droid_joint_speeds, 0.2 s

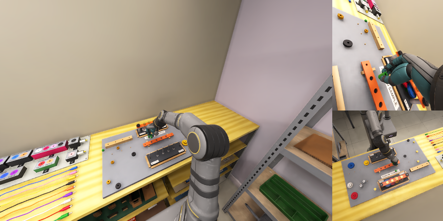R joints 43 21 38 102 20 34 -57, 534 -10 83, 1 0 -100, 85 53 0, 7, tips 12 30 105, 20 48 106, 6 49 105. Torso joints 508. Base. Camera 20 121 625, 76 -35 -55, -42 -91 0

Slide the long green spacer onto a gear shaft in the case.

[0.54, -0.87, 0.01, 0.65, 0.62, 0.05, -0.04, 1.00, 0.000, 0.000, 0.000, 0.000, 0.000, 0.000, 0.000, 0.000, 0.000, 0.000, 0.000, 0.000, 0.00]
